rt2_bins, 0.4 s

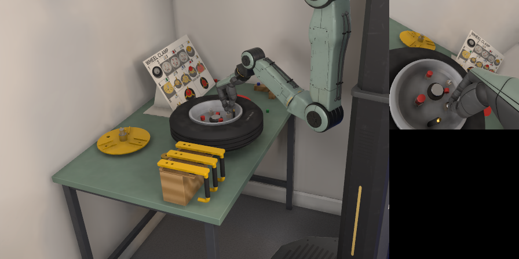R 500 -65 867, 0 0 -100, 99 -15 0, 0, tips 19 47 148, 23 61 150, 8 52 82, -13 49 73. Base. Camera -464 1236 1647, 58 -66 -47, -77 -63 -8

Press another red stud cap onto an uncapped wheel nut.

0 127 128 122 128 128 128 255 128 127 129 128 129 129 128 128 129 128 127 129 128 128 128
